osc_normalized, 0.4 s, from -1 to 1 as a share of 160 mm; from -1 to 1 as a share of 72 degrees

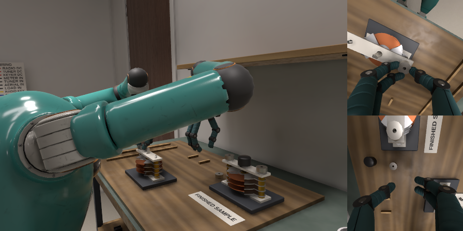R 503 -87 127, 0 0 -100, -100 -7 0, 40, tips 0 -29 145, 12 28 147, -12 27 146. L 356 86 117, 1 -1 -100, -38 92 -1, 13, tips 0 16 144, 12 -19 147, -12 -8 144. Base. Camera 40 -736 346, 47 87 -15, 87 -48 -4

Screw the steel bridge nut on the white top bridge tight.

[0.000, 0.000, 0.000, 0.000, 0.000, 0.000, 0.36, 0.000, 0.000, 0.000, 0.000, 0.000, 0.000, 0.000, 0.000, 0.000, 0.002, 0.001, 0.005, 0.002, -0.003, -0.021, 1.00, 0.000, 0.000, 0.000, 0.000, 0.009, -0.006, 0.000, -0.013, 0.003, 0.000, 0.000, 0.000]
